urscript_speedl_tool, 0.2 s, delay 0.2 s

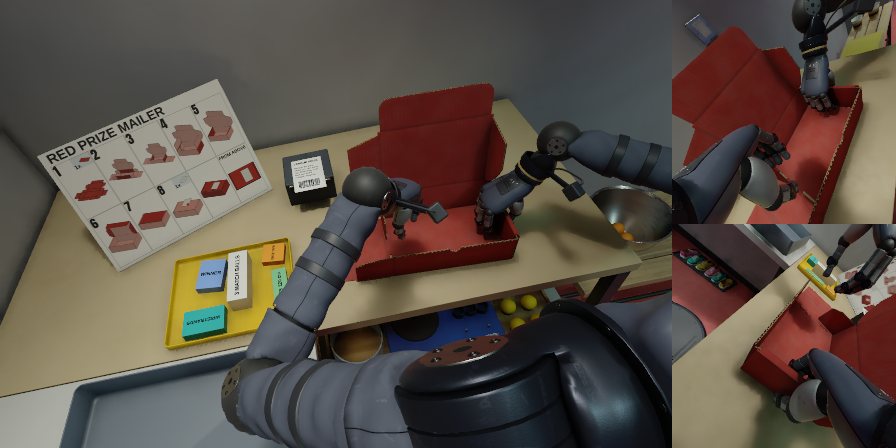R 267 722 584, 12 99 2, -98 12 -13, 4, tips 16 41 123, 21 59 123, 5 59 123, -12 59 121, -27 65 109. L 58 615 526, 2 100 4, -48 5 -88, 31, tips 15 -23 124, 21 -69 125, 4 -70 125, -12 -71 122, -27 -72 109. Base. Camera 739, -10 75 66, 99 13 0

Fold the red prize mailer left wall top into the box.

speedl(in_tool([0.000, 0.003, 0.001, 0.00, 0.00, 0.00]), a=5) # right
rq_move(255) # right
set_thumb([0.000, 0.000, 0.000]) # right
set_index([0.000, 0.000, 0.000]) # right
set_middle([0.000, 0.000, 0.000]) # right
set_ring([0.000, 0.000, 0.000]) # right
set_little([0.000, 0.000, 0.000]) # right
speedl(in_tool([-0.105, 0.182, 0.035, 0.31, -0.03, -0.15]), a=5) # left
rq_move(145) # left
set_thumb([0.000, 0.008, 0.000]) # left
set_index([0.000, -0.007, 0.000]) # left
set_middle([0.000, -0.007, 0.000]) # left
set_ring([0.000, -0.006, 0.000]) # left
set_little([0.000, -0.005, 0.000]) # left
set_base([0.000, 0.000, 0.00])
